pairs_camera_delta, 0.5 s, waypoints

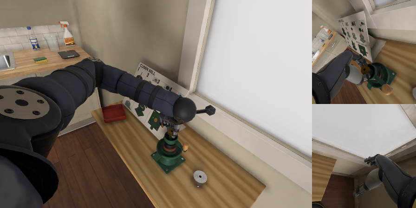R 323 31 176, -5 81 59, 94 -16 30, 96, tips 15 -12 123, 21 106 124, 4 106 125, -13 107 122, -28 104 102. L 66 113 672, -5 81 59, 19 58 -79, 24, tips 16 -26 124, 24 -65 125, 7 -66 125, -10 -43 56, -22 -42 51. Camera 661, 5 -81 -59

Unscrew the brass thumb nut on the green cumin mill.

R: position x=+0 y=+0 z=+0 | L: position x=+1 y=+0 z=+0 rotation rx=-2.4 ry=+41.3 rz=+29.7 grip=+11 thumb thumb_x=-1 thumb_y=+6 thumb_z=+0 index index_x=+0 index_y=-5 index_z=+0 middle middle_x=+0 middle_y=-5 middle_z=+0 ring ring_x=+0 ring_y=+0 ring_z=+0 little little_x=+0 little_y=+0 little_z=+0
